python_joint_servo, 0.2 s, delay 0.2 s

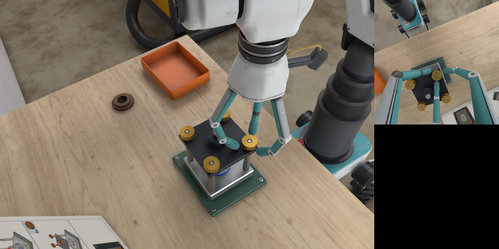R joints 107 5 -84 75 -82 100 -149, 524 134 126, 0 0 -100, 77 64 0, 35, tips 0 -24 199, 21 12 199, -21 12 199. Torso joints 256. Camera 750 373 594, -26 -56 -79, -86 51 -8
arm.servo_j([1.872, 0.093, -1.462, 1.305, -1.433, 1.738, -2.603])
arm.gripper.move(0.035)
arm.move_thumb(0.000, -0.024, 0.199)
arm.move_index(0.021, 0.012, 0.199)
arm.move_middle(-0.021, 0.012, 0.199)
torso.move(0.256)

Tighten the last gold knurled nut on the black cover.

arm.servo_j([1.873, 0.092, -1.463, 1.302, -1.431, 1.737, -2.570])
arm.gripper.move(0.025)
arm.move_thumb(0.000, -0.020, 0.199)
arm.move_index(0.013, 0.007, 0.199)
arm.move_middle(-0.017, 0.010, 0.199)
